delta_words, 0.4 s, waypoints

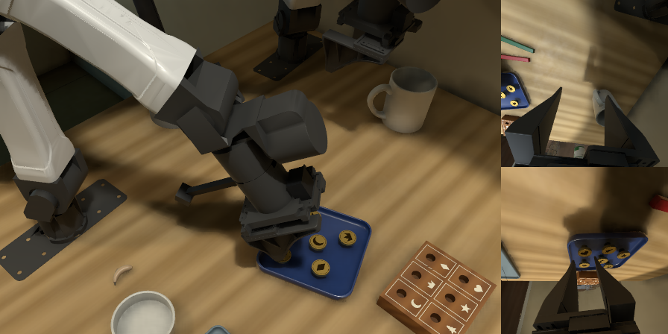R 37 539 370, 50 86 -11, 19 1 98, 33. L 151 428 667, 1 100 4, 63 -4 77, 75. Camera 582, 0 72 69, 100 0 0

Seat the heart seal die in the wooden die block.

R right 4 down 18 away 2 tipright 1 L right 0
